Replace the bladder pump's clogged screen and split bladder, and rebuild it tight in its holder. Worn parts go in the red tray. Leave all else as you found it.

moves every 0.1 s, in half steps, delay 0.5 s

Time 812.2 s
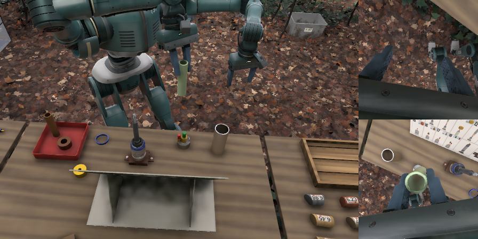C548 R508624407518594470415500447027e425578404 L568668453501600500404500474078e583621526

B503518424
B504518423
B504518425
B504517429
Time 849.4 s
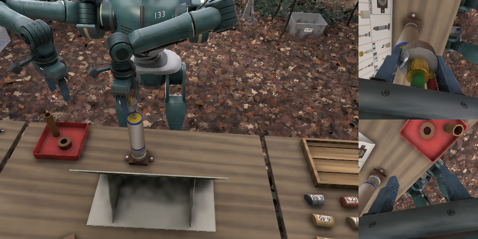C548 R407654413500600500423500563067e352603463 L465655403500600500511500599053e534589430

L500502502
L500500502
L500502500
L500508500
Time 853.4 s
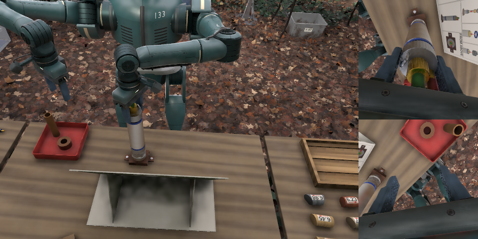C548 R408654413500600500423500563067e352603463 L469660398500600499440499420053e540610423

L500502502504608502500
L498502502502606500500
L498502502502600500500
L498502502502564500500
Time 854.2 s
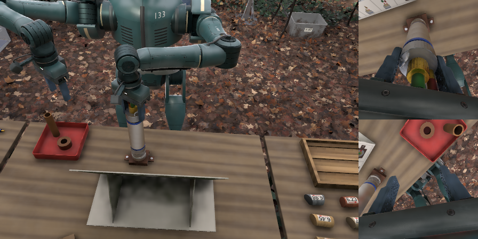C548 R408654413500600500423500563067e352603463 L470660398500600499421501561053e540614422

hold
hold
hold
L500500500500474500500e502492502
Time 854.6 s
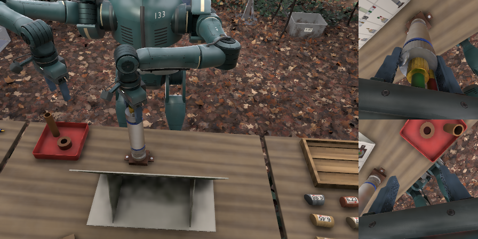C548 R408654413500600500423500563067e352603463 L470660398500600499441501581053e540615422

L500500500500430500500
L500498500500400500500
L502498500500390500500
L502500500498388500500
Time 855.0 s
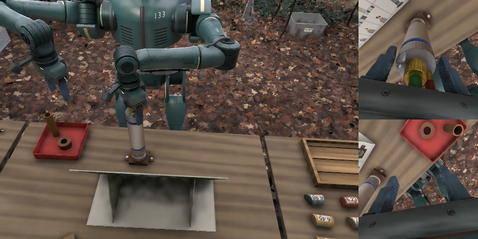C548 R408654413500600500423500563067e352603463 L469661398501600500441501581068e540616421

L500500500498386498500
L500500500500386498500e498486502
L500500500500388500500
L500500500500388500500
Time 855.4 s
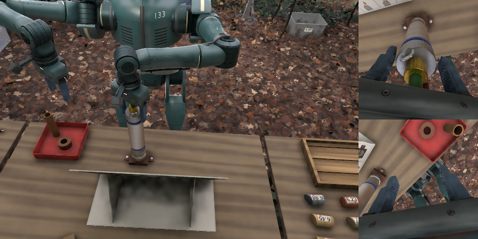C548 R408654413500600500423500563067e352603463 L469661398500600500408500539068e540614422

L500500500500388500500
L500500498498388498500
L500500500498388498500e498482504
L500500500500388500500
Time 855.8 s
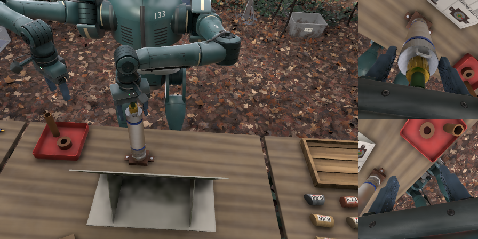C548 R408654413500600500423500563067e352603463 L469661398500600500406500467068e540612422

L500500500500388500500
L500500500500388500500
L500500500500388500500
L500500500500388498500
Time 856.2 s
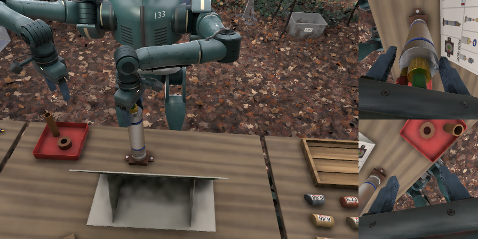C548 R408654413500600500423500563067e352603463 L469661398501600500471500404068e540610423

L500498500500388498500e495476507
L500500500498388498500
L500500500498388498500
L500500500500388500500
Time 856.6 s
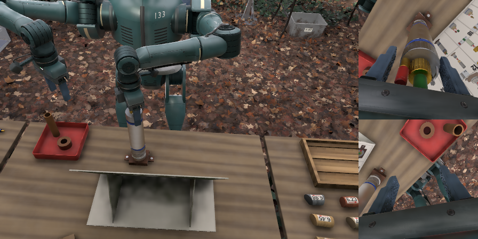C548 R408654413500600500423500563067e352603463 L469661398500600500551500414068e540607423

L500500500500388500500
L500500500500412500500
L498500500500456500500
L500500500
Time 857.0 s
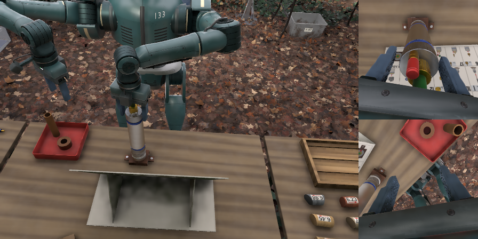C548 R408654413500600500423500563067e352603463 L469661398500600500595500470068e539603425

hold
L500500500500502500460
L500500500500502500460
L500500500500500500460
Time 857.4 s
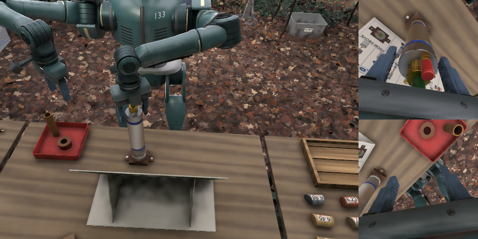C548 R408654413500600500423500563067e352603463 L469661398500600500588500548068e539599426

L500500500500500500460
L500500500500500500490
L500500500500500500490
L500500500500524500490
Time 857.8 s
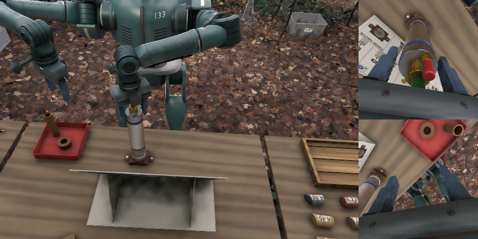C548 R408654413500600500423500563067e352603463 L469661398500600500587500549060e539599426

L500500500500570500500
L500500500500602500500
L498500500500610500500
L498500500500612502500
L498500500500612502500e502512496
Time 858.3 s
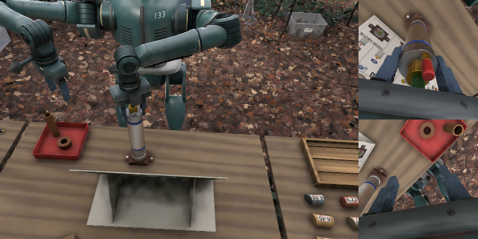C548 R408654413500600500423500563067e352603463 L469661398500600500587500549053e539599426

L498500500502612502500
L498500500502612502500
L498500500502614502500
L498500502502612504500
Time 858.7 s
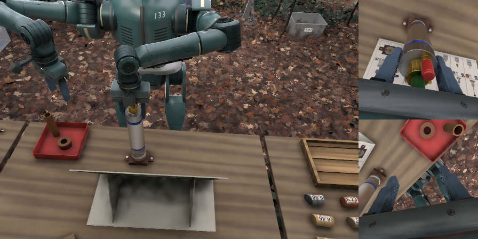C548 R408654413500600500423500563067e352603463 L470661398501600500599499487053e539603424

L496500502504612503500
L496500502504612502500
L497500504504612502500
L498500504504614502500e502510498
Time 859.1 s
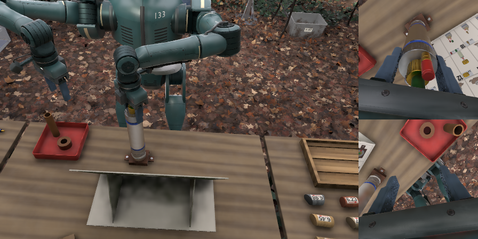C548 R408654413500600500423500563067e352603463 L470661398501600499557499418053e540606424

L500500504504614502500
L500500504504612502500
L498500504504612500500
L498500502504612500500
